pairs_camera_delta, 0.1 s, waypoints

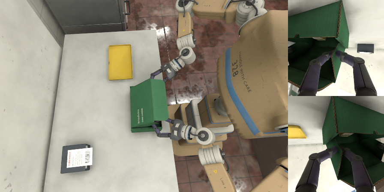R 34 -57 839, -75 59 30, 42 78 -47, 0, tips 0 -3 143, 0 9 147. L 50 136 759, -81 -10 58, -28 93 -22, 0, tips 0 6 143, 0 -8 146. Base. Camera 867, 1 -38 -93

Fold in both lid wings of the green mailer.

R: position x=+0 y=+2 z=+2 rotation rx=+0.2 ry=+0.0 rz=-0.5 thumb thumb_x=+0 thumb_y=+20 thumb_z=-12 index index_x=+0 index_y=-43 index_z=-34 | L: position x=+2 y=-1 z=+0 rotation rx=-0.2 ry=+1.0 rz=-0.1 thumb thumb_x=+0 thumb_y=+3 thumb_z=+0 index index_x=+0 index_y=-3 index_z=+0 | base forward=+0 left=+0 turn_left=+0.0
